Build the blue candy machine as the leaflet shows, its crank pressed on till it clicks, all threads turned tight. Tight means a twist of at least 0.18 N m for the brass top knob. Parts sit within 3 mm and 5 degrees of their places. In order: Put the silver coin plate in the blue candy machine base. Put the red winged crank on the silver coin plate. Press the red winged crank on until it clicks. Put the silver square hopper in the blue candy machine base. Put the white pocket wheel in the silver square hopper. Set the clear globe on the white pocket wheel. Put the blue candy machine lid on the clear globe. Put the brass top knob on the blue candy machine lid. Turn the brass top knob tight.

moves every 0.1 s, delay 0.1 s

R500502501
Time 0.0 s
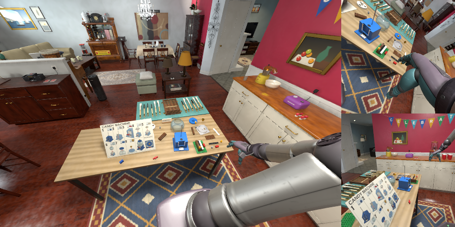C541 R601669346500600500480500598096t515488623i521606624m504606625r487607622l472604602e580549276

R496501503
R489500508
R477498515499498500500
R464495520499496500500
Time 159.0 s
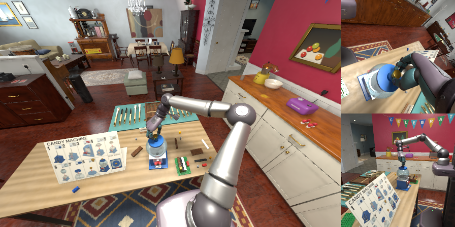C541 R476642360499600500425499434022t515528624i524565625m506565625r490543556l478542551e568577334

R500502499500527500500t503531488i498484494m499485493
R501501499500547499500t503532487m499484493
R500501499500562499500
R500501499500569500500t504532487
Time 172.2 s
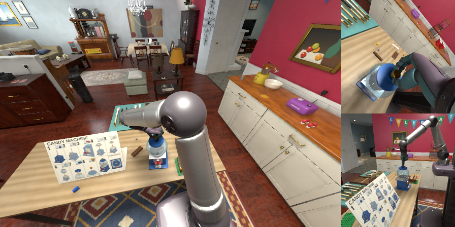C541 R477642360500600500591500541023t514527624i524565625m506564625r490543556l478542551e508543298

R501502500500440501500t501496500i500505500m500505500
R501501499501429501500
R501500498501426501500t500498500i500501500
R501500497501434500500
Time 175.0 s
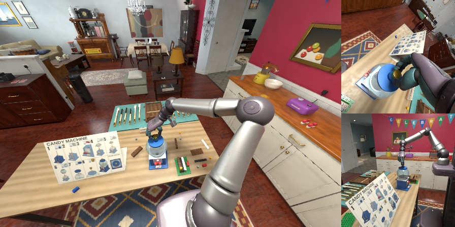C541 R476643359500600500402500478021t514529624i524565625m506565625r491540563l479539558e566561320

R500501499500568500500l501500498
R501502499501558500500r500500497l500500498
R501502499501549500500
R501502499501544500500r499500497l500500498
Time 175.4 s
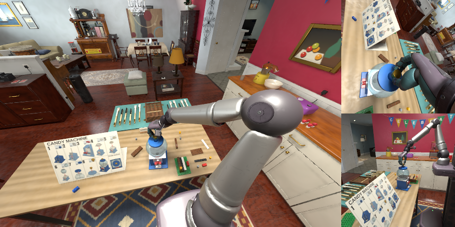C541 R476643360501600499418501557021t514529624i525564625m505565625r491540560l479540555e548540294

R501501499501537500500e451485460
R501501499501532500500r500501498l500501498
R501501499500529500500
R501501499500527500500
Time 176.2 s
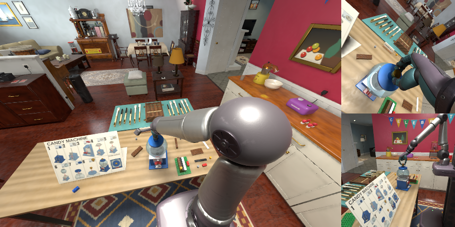C541 R477643360500600499477501597021t515529624i523565625m505565625r490542557l478542552e528535280

R501501500501541499500
R501501500501550499500
R501501500500562499500
R501501500500571500500
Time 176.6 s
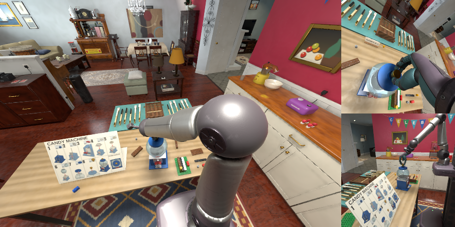C541 R477643360500600499522501597021t517529624i523565625m505564625r490542556l478542551e524536284

R501501500500575499500t503532487r500501500l500500499
R501501499500568499500
R501501499500555499500t502530489i498485495m500488495
R502501499500528499500t501514496i499493498m500494498
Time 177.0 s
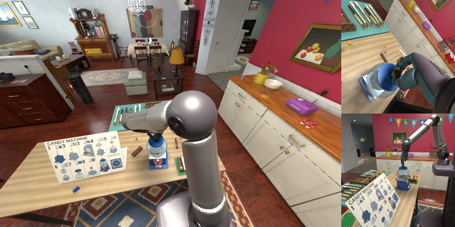C541 R477643360500600500586500550021t516529624i523565625m505564625r490543556l478542551e512541295

R502501499500498500500t501500500i500501500m500501500r500499500l500500501
R502501499500468500500t501498500i500503500m500502500
R502501499500445501500t501496500i500505500m500504500
R501501499500431500500
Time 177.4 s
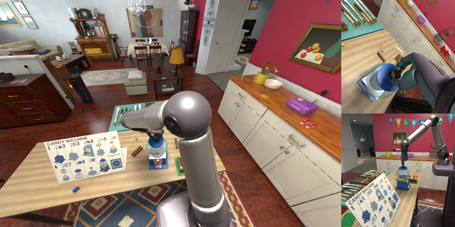C541 R477643360500600500584500554026t517526624i523567625m505566625r490542556l478542551e510542297

R501501498500425500500i500501500
R501500498501431500500
R501500498501442500500t499499500r500500501l501500501
R500500498501451500500t499500500m501501500r500498503l501499503
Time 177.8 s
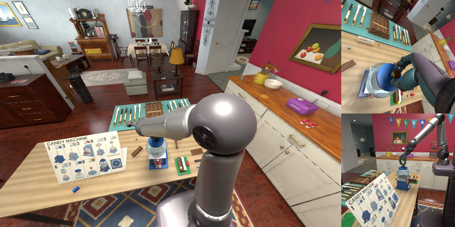C541 R477643360500600499519501598030t517523624i523569625m505568625r490542556l478542552e521537285

R500500498500456501500i501501500r500498506l500500503
R500500499500462501500t499500500m501501500r500500504l501498505
R501500500501468501500r500500504
R501500501501472501500
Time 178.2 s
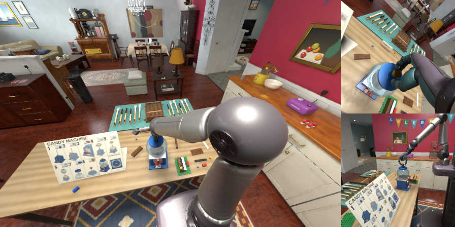C541 R477643359500600499470502595032t516523624i524570625m506569625r490541562l478540556e528535280

R501501500501473500500r500500502l500500501e523502510
R501501500501473500500r500500502l500500502
R501501500501472500500r500500502e531505518
R501500500500468501500t499501500
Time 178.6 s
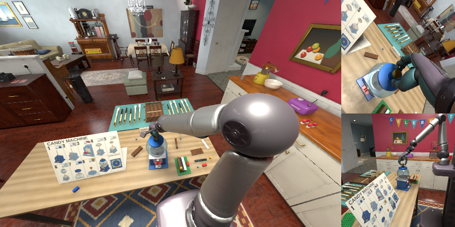C541 R477643359501600499442501581032t516523624i524570625m506569625r490541564l479539559e534536284

R500500500500464501500r500500501
R500499500500462501500e552519537
R501499501500456501500
R501499500500445501500e553538553
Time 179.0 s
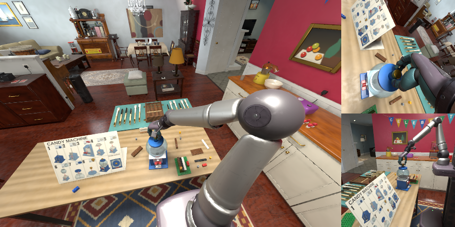C541 R476643359501600499414501552031t515524624i524570625m506569625r490540566l479539559e548540294

R501500500500434501500
R501500500500427501500
R502501500500429501500t500505500i500491500m500495500
R502502500500439501500i500490500
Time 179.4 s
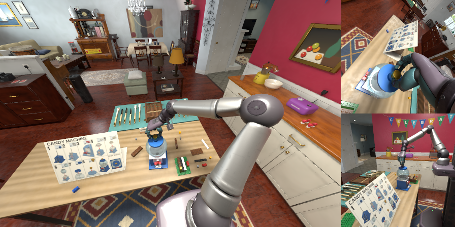C541 R476642360500600500402500479030t515524624i524570625m506569625r490540566l479539559e564555314

R502503499500455500500t500505500i500495500m500495500
R501502499500474499500t500503499m500499499
R501502499t501516495i498492497m500494497r500500499l500500499
Rt502527490i497485495m500488495r500500497l501500497
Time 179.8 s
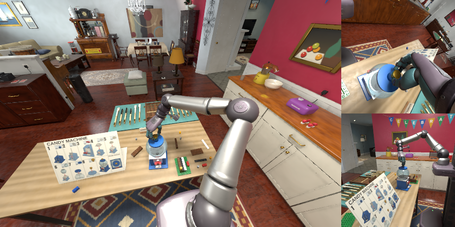C541 R477642360500600500424500435024t515527624i524565626m506566625r490540566l479539559e563568329

Rt502523492i498487496m500489496
R501502499500500500500t502522493r500500497
Rt502523492i498487496r500500497l500500498
R501502498500501500500t503528490i497484495m499487495l500500498
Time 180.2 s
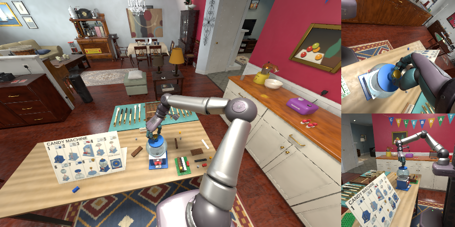C541 R477643360500600500425500434021t515529624i524564625m506565625r490540562l479539556e563568330

R500502498500510500500t503531487i497483494m499485494r500500497l500500498
R500502499500523500500r500500497l501501498
R500501499500542500500l500501498
R500501499500559500500r500501498l500501498
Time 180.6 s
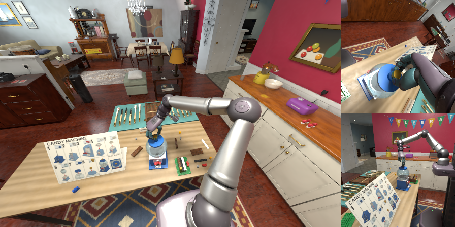C541 R476643360500600500416500446020t515529624i524564625m506565624r490540559l479540554e564566328

R500502499500571500500t503530488i497484494m500486494l500501498
R500502499501575500500t502522493i497488496m500490497r499501498
R500502499501567500500t503523492m500490496r499501499l500501499
R501502499501556500500t504527490i497486495m500488495
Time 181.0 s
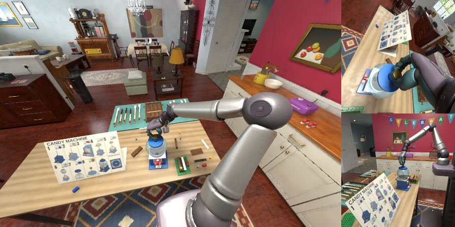C541 R476643360500600499402501522021t514529624i524564625m506565625r490541557l479541551e561550308

R501503500500547500500t505530488i498484494m500486494r500502499
R501503500500542500500t505532487m499485494
R501502499500536500500e452485462
R501502499501531500500
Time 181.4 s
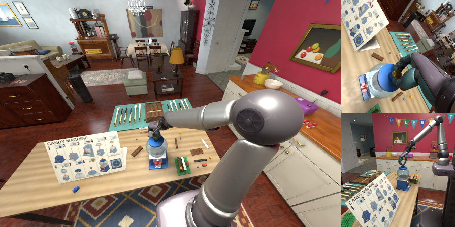C541 R476643360500600499429501571020t514529624i525563625m506565624r490543556l478542551e543538290

R501502499500528500500e472495478
R501502499500527499500
R501502499500526499500
R501502499500528499500
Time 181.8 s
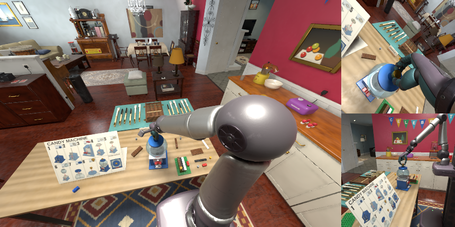C541 R476643360499600499456500590020t514529624i525563625m505565625r490543556l478542551e531535282

R501502499500533499500
R502502500501537499500
R502502500501540498500
R502502500501549498500
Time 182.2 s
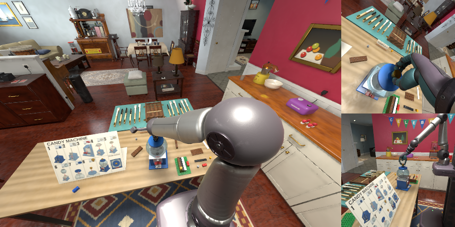C541 R476643360499600499493501600020t514529624i525564625m505565625r490543556l478542551e526535280

R502502500500560499500
R502502500500570499500
R502502499500575499500
R501502499500569498500
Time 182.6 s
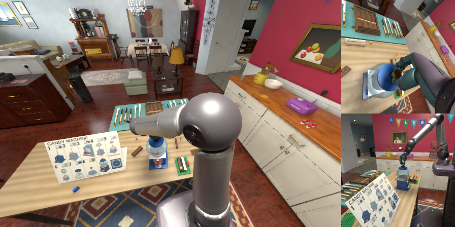C541 R476643360498600500558501581020t514529624i525563625m505565625r490543556l478542551e518538287

R501502498499557498500t505530488m500487495
R501502498499531499500t502515496i498492498m500493498
R501502498499501499500t500499500i500501500m500499500
R502502498499470500500t500497500i500502500m500502500
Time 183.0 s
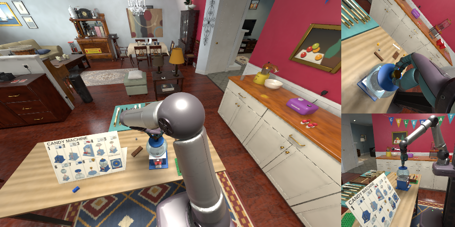C541 R477643360500600500593500536021t514528624i525564625m505565625r490543556l478542551e507543297

R501502498500446500500t500496500i500504500m500504500
R501502499500432500500i500504500m500504500
R501501499500426500500
R501500498500430499500t500499500r500498504l500498502
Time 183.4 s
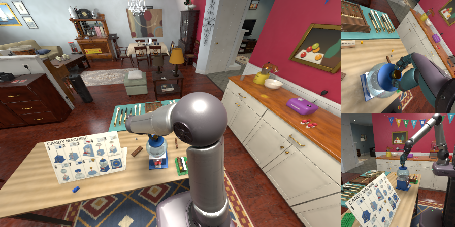C541 R477643360499600500557501582030t515524624i525568625m505569625r490543556l478542551e514539290

R501500498501440499500i499501500m501500500r500499503l501497503
R500500498501450500500m501500500r500498507l500498505
R501501499501456501500
R501500500501462501500r500500504l500500502
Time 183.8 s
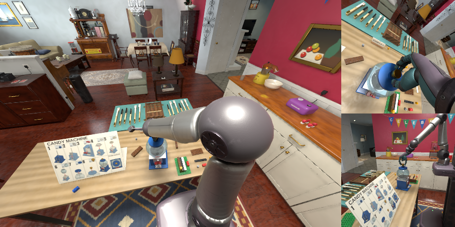C541 R476643360500600499492501600031t515524624i524570625m506569625r490541561l478539555e524536282

R502500500501468501500r500500502l501500502e519500500
R501500500501472500500r500500502
R501501500500473500500
R501501500500473500500l500500502
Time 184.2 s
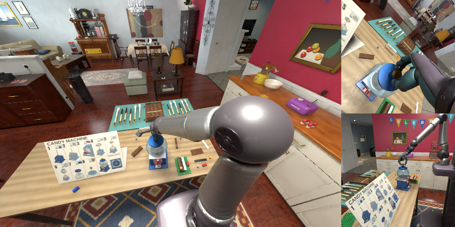C541 R477643359500600499456501590031t515524624i524570625m506569625r490541565l479539558e530535281

R501501500500472501500r500499501e529504518
R501501500500469501500
R500500500501465501500
R500500500501462501500
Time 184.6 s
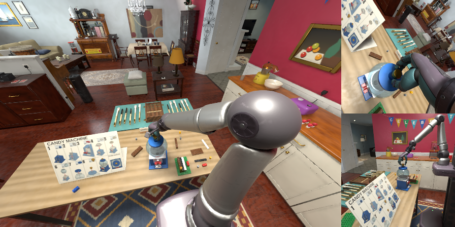C541 R477643359501600499429501570031t515524624i524570625m506569625r490540566l479539559e539537288

R501499500501457501500
R501499500500446501500e556538553
R501499500500435501500
R501500500500427501500
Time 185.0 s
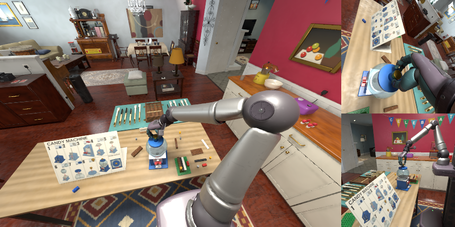C541 R476643359501600500403501524031t515524624i524570625m506569625r490540566l479539559e556545302

R502502500500428501500t500508500i500495500m500496500
R502502500500438500500t500510500
R501502500500457500500t500499500i500495500m500496500
R500502499500487499500t500502500i500499500m500499500
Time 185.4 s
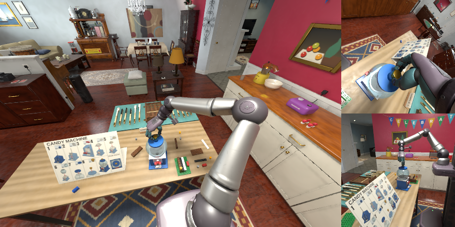C541 R476643359499600500414500448024t516528625i524566626m506567625r490540566l479539559e565564324

R500502498500517499500t500515496i499493498m500494498r500501499l500500499
R500501498500545499500t502529490i498487496m500489495r500500497l501500497
R500501498500563500500t504535485i497484494m499486493
R500501498500572500500m499486494r500500497
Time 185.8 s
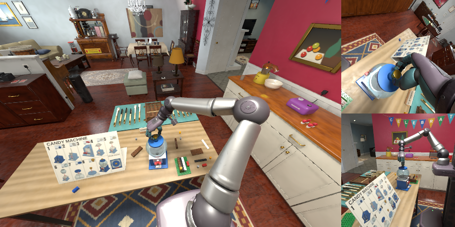C541 R476643359500600500406500467022t514528624i524564625m506565625r490540564l479539557e565562323

R500501499500572500500i497484495m499485494r500500497l501501498
R500501499500563500500l501501498
R500502499501553500500t506533486i498483494r500500497l500500498
R500502499501546500500r500500497l500500498
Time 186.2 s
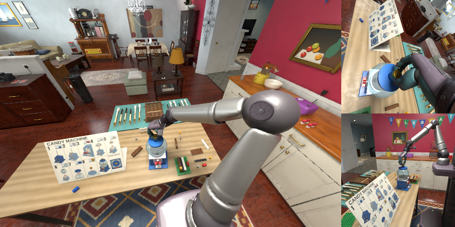C541 R476643360500600499410501544021t514529624i523565625m505565625r490540561l479540555e555544301

R500501499501541500500e445480456
R500501499501535500500r500501497l500501498
R500501499500530500500
R500501499500527500500e473496479
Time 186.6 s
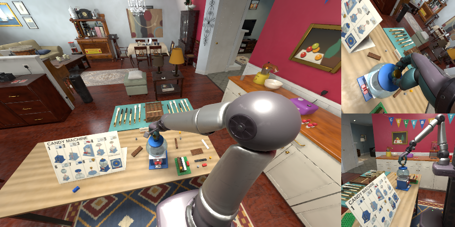C541 R476643360500600500439500579021t514529624i524564625m506565625r491540558l479540552e537536287

R500501499500527500500
R501501499500527499500r499501499l500501499
R501501499500530499500
R501501500501535499500
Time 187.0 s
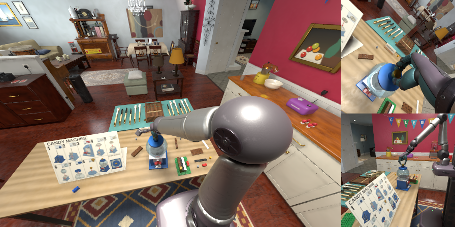C541 R476643360500600499466501594021t514529624i524564625m506565625r490541556l478541551e529535281

R501501500501540499500t507533486r500502499
R501501500501545499500
R501501500501555499500
R501501500501566499500
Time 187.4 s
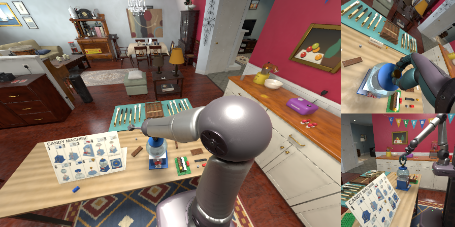C541 R476643360499600499512501599021t515529624i524564625m506565625r490543556l478541551e524536282

R501501500500573499500
R501501499500573499500
R501501499500563499500
R501501499500546499500t503524491i498488496m500490496
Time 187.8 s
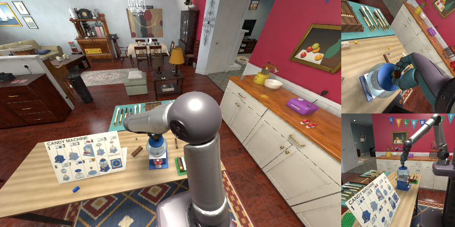C541 R477643360499600500581501559021t515529624i524564625m506564624r490543556l478541551e512540292

R501501499500516499500t501507498i499496499m500497499
R501501499499486500500t500499500i500501500m500501500
R501501499499457500500t501497500i500504500m500503500
R501501499500438500500t500496500i500505500m500505500
